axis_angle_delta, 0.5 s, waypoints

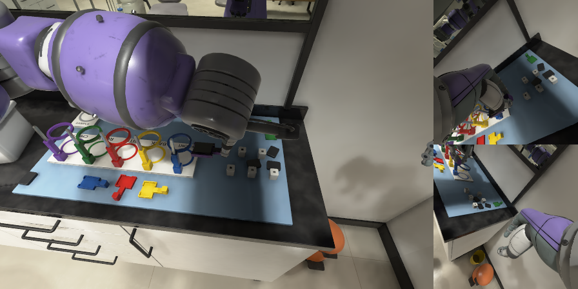R 346 -372 202, 0 0 -100, 84 54 0, 17, tips 15 25 125, 15 69 126, 6 44 74, -10 40 66. L 379 18 177, 0 6 -100, -100 0 0, 3, tips 15 -33 124, 17 -57 125, 6 -45 63, -10 -42 56. Base. Head 6 49. Camera 106 8 497, 65 7 -75, 10 -99 0

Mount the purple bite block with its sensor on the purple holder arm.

right position: 0.0 0.0 0.0; rotation: -0.67 0.74 0.01 0.1; gripper: 1.6; thumb: 0.0 0.0 0.0; index: 0.0 0.0 0.0; middle: 0.0 0.0 0.0; ring: 0.0 0.0 0.0
left position: 1.1 14.6 2.4; rotation: 0.03 0.00 -1.00 27.5; gripper: 0.0; thumb: 0.3 -1.7 -0.5; index: 0.2 1.5 -0.6; middle: 0.0 0.0 0.0; ring: 0.0 -0.1 0.0
head: -0.1 -0.1
